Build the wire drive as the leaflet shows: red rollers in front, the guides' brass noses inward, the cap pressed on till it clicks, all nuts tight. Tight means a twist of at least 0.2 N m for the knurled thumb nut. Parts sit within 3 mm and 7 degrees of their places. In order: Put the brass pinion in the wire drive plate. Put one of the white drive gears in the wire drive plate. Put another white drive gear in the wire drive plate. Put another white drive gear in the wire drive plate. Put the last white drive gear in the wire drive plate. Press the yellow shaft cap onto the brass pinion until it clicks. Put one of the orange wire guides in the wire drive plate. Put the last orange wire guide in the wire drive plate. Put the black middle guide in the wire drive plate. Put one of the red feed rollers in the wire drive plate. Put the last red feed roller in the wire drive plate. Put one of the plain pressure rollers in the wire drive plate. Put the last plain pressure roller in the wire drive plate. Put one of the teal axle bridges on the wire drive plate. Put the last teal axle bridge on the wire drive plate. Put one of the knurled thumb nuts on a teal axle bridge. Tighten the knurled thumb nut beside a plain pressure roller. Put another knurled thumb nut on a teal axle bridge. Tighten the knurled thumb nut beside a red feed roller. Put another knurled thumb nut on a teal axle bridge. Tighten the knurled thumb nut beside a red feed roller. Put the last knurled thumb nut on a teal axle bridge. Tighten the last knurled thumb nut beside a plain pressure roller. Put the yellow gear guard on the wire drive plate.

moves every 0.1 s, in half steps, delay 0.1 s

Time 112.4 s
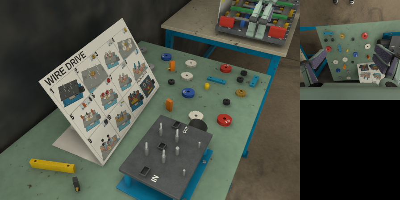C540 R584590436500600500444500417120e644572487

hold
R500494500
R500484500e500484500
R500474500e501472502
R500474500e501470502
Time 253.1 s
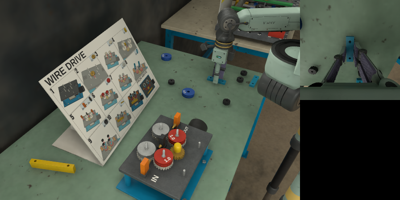C540 R569661472500600500547500588019e658596456

hold
hold
R500474500
R493446495
R466432472
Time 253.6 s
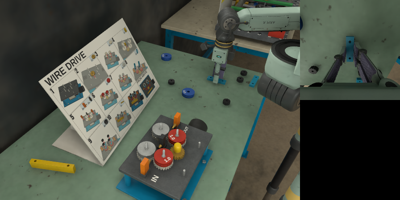C540 R569657472500600500547500588019e658594456

R435434450
R415436436
R413440432
R410440430498502500500e403468554
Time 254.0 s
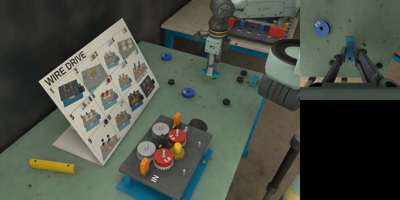C540 R555643462500600501547499588019e643582464

R408440429e393476554
R412444426e382486551
R414446417e379480539
R422452410e378486531
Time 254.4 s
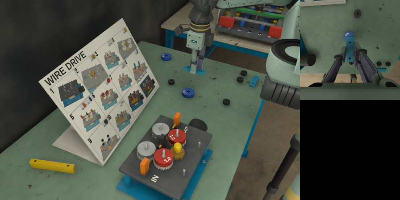C540 R537631446501600500547499588019e619577474

R429458400498502502500e373484520
R440468394e372492512
R450474386e368496502
R462484381500502500500e371492489
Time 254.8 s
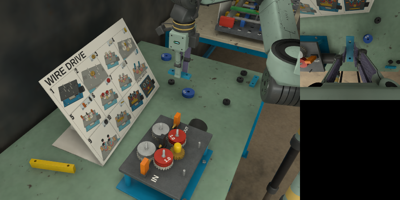C540 R522622424500600500548500588019e591574477

R471492375e367498480
R476496372e360512473
R481500375e367508460
R484502379e375506448
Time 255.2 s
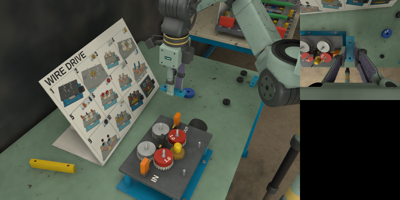C540 R517620401500600501549499587019e568574473

R486506389e392500442
R488520423e422512459
R492532461498502500500e447534482
R497528484e471534498
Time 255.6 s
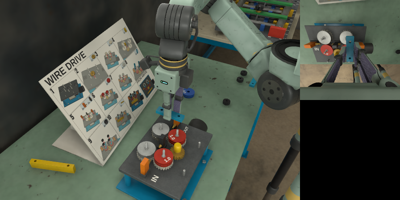C540 R514623378500600501549499587019e543577461

hold
hold
hold
R500506500500498500500
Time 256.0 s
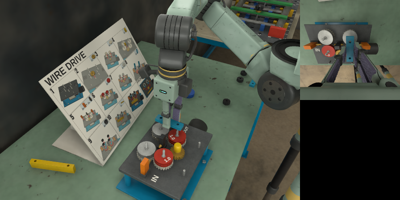C540 R513626377500600500550500587019e542578461

R502512500
R502516500
R500516500
R500518500
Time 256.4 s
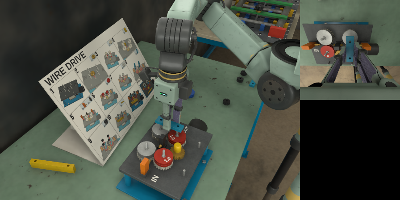C540 R513628376500600500549500587019e542580461

R500522500
R500522502
R500520500
hold
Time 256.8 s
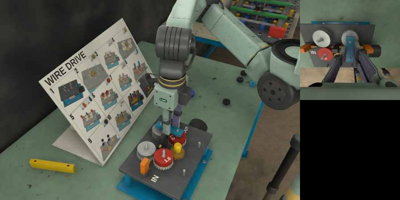C540 R513633377500600500549500587019e541581462

R500504500
hold
hold
R500500500500500500510
R500500500500500500509
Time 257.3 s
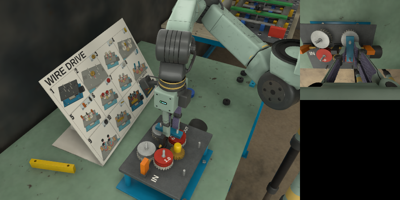C540 R513634377500600500549500587019e541581462

hold
hold
hold
hold
R500476500
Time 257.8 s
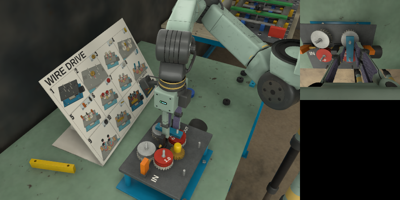C540 R513634377500600500549500587028e541581462

R500452502
R507440513
R516446527e527490515
R532470555e547514539
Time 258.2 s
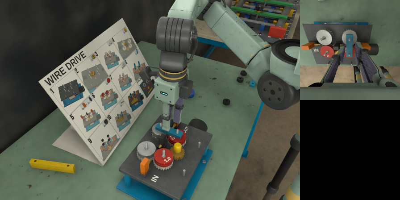C540 R514624378500600500549500587028e545578463

R541496573
R539508570
R530508549
R517506525
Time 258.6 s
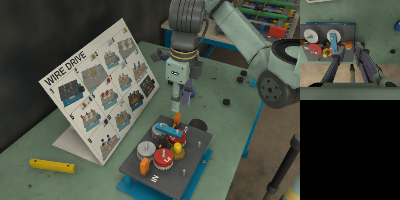C540 R522622392499600500549501587028e558584473

R506502509
hold
hold
B499501500
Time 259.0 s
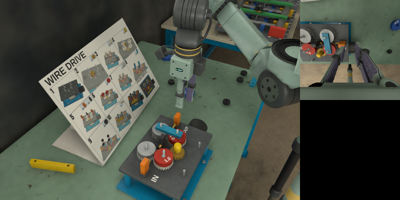C540 R523623394500600500549500587028e559584474

B497504500
B495510500
B493516500
B490522500
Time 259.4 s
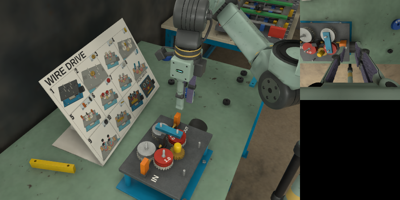C540 R523623391500600500549500587028e559584470

B487526500
B485530500
B484534500
B482538501
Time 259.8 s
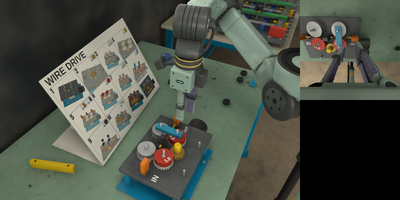C540 R523623378500600500549500587028e558584456

B481540501
B480541500
B480542500
B479543500
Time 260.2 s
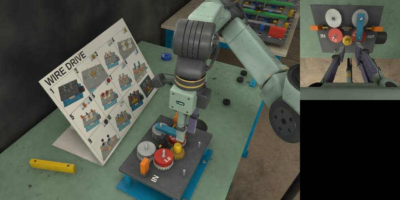C540 R521623361500600500549500587028e556584441

B479543500
B480541500
B481540500
B483537501
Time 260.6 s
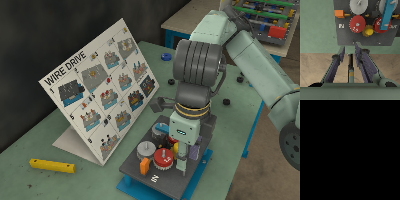C540 R520623339500600500549500587028e555584416

B484535501
B485531500
B487526500
B489522500
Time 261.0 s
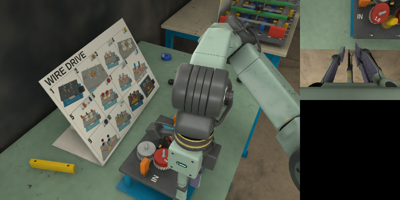C540 R518623323500600500549500587028e553584401

B492517500
B495512500
B497507500
hold
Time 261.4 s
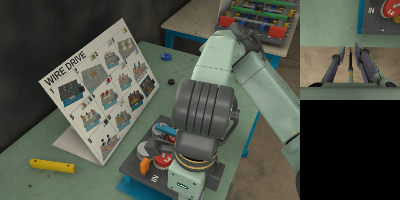C540 R518623315500600500549500587028e553584395

hold
hold
hold
hold
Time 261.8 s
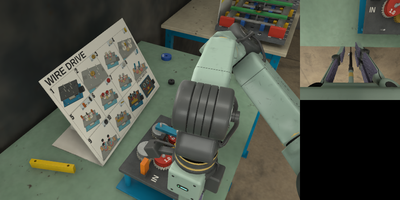C540 R518623315500600500549500587028e553584395

R511500524500506500512e535498513
R521500553500514500500e583488526
R533500583500522500500e617498536
R540500600500526500500e645498530
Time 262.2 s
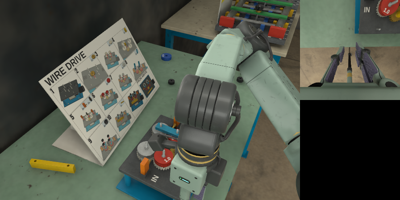C540 R521623323500600500555500584038e568583400

R545500611500530500500e665500520
R548498617500532500500e668502503
R550500617502532500500e660496484
R548500619502532498500e644502475
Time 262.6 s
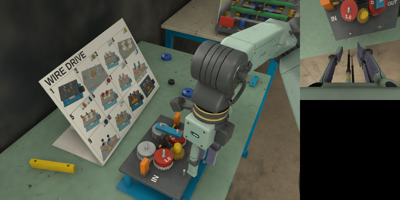C540 R530623346499600499572501569040e603584401

R548500617502530498500e627496462
R548500619502532500500e614498457
R547498615502532500500e596486450
R545498615502532500500e578486452
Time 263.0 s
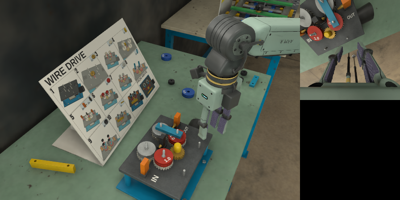C540 R541623371500600499586501551040e628584392

R548502619502532500500e562502463
R549506615502530500500
R554510616502532500500e541502471
R557514613502532500500e538482464
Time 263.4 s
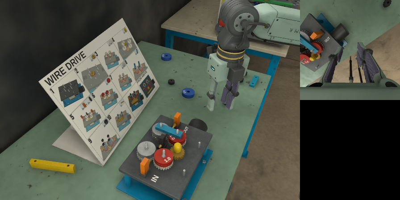C540 R552624396499600499596501530040e640585385

R560520606504532499500
R566526607502534498500
R567532601502532500500
R570536596502532500500
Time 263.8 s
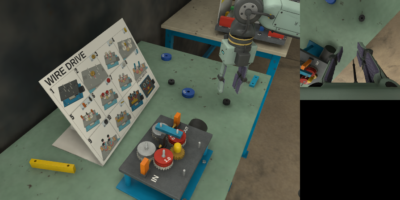C540 R565628419500600499600500506040e646586381

R574542593502532500500
R575546591502532500500
R575548589502532498500
R575548589502532498500
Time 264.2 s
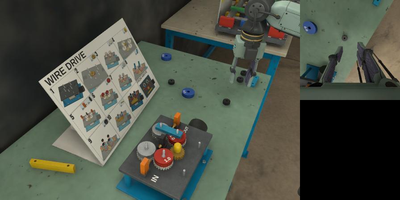C540 R582637438499600499598500482040e649591380

R575548591504532499500
R573548587504530499500
R570544584502528500500
R565542579502528498500
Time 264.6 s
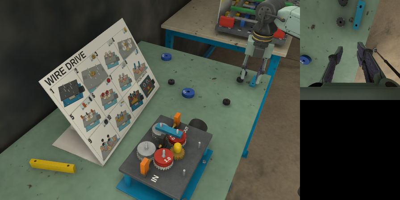C540 R598647457499600499592500460040e647596383

R551534563502522498500
R535524544502516500500
R515512526
R502506510
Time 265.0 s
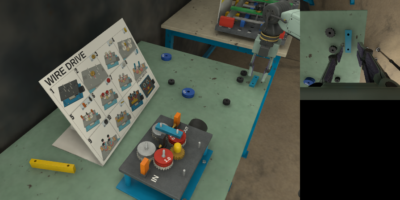C540 R609653469499600499585500447040e644599386

R496500503502500498500
R498500500
R498502500
R495518503
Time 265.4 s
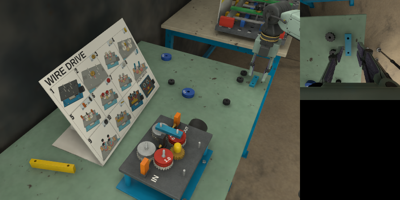C540 R609654469500600500584500446040e644599386

R491532508502500500500
R493536505
R496528503
R500516500
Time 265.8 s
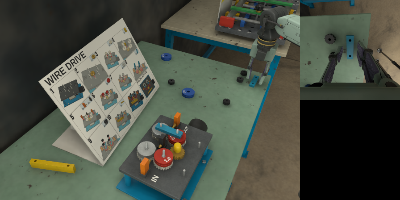C540 R608660470500600501584500446040e644602387

hold
hold
R500500500500500500460
hold
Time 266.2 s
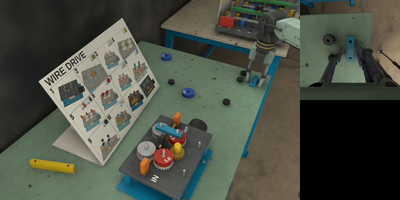C540 R608661470500600501584500446040e644603387

hold
hold
hold
hold
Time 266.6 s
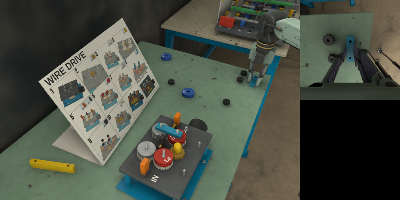C540 R608661470500600501584500446020e644603387

hold
hold
hold
hold
R500472500500496500500
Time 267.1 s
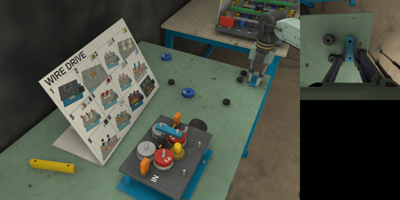C540 R608661470500600501584500446019e644603387

R497446496500490500500
R479428476500480500500
R456432452500470500500
R435448431500466498500e515478483
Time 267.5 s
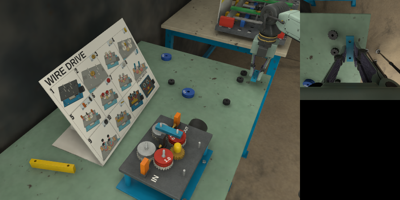C540 R605650467500600501590500456019e645596385

R420464416498466500500
R415474411496466501500
R415476411498466500500
R415476409498466500500
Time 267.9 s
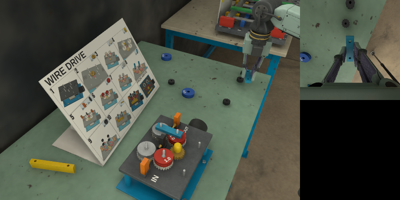C540 R588642450501600501598499480019e647593382

R412474407498466500500
R415476409496468501500
R415476409496468501500
R415474409498466500500
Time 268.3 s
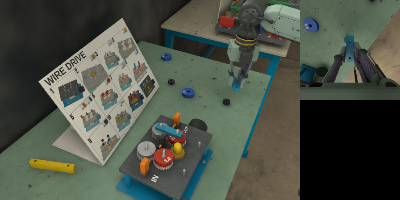C540 R570637430501600501600499504019e645588383

R413474409498466500500
R412474407498466500500
R413476409498466500500
R413476409498466502500
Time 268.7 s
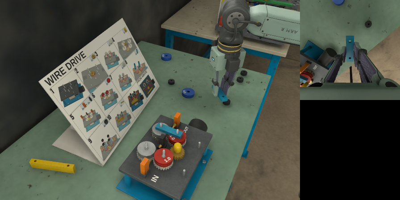C540 R552631411501600501596498529019e636583388

R413474409498466502500
R415474409498468500500e425480531
R415476409498468500500e414480531
R415476409498466500500e407478527
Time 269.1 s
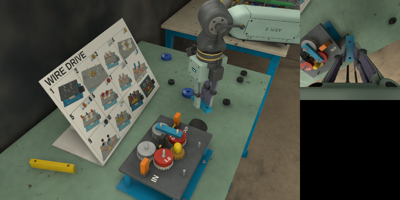C540 R536626394501600501587499548019e625580392

R415474409498466500500
R415474411498468500500
R415478413498468502500e387494516
R422494418498466502500e386520521
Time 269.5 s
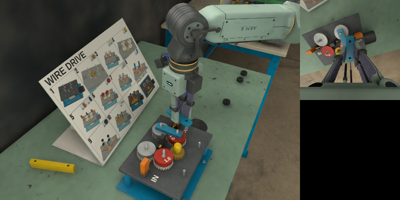C540 R515620373501600501571498571019e597574398

R430512426498464500500e395524515
R456532454500470500500
R480542480500478502500
R495528495498490502500
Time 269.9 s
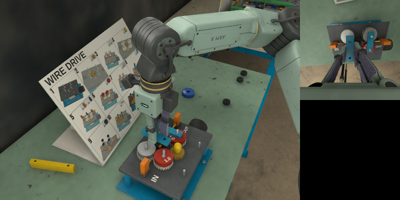C540 R503624360501600501552498585019e582578400

R500510500
hold
R500500500
R500500500
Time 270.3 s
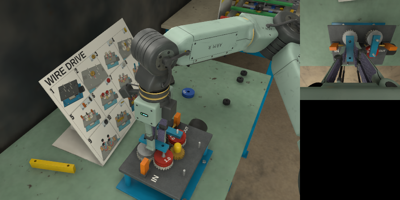C540 R503627359500600500550499587019e582579401

R502500500
R506502499500498500500
R506504499
R502504500
R500508500
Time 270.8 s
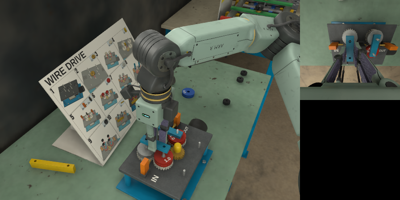C540 R504627359500600500549499587019e583580401

R500512500
R500518500
R500524500
R500524500
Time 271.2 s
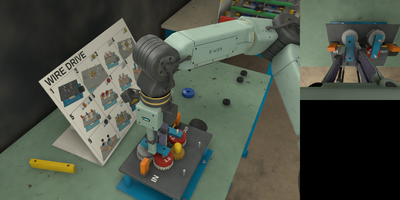C540 R504631359500600500549499587019e582581401

R500518500
R500510500
hold
hold
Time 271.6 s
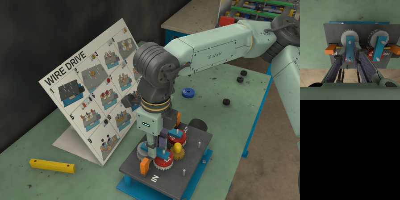C540 R504634359500600501549499587019e583582402

R500502500498500500510
R500502500498500500509
R500502500500500500500
hold
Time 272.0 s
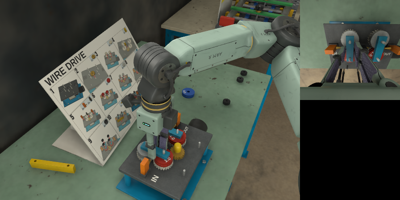C540 R504634359500600500549500587028e583583402

hold
hold
R500476500
R500450500500498500518
R501430504500492500500
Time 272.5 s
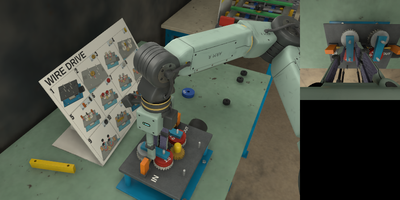C540 R504631359500600500549500587028e583580401

R503426514500484500500
R508452551500476500500
R514488593500472498500
R519514615500472498500e545538513
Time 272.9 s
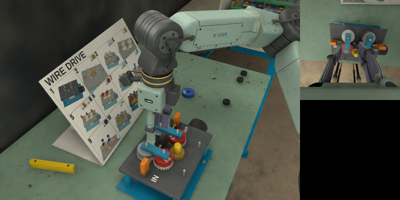C540 R505619364499600500539500592046e585579400

R520526618500472500500e554522506
R521528614502472500500e548520505
R521528616502472500500e542502498
R519530617502472500500e536502497
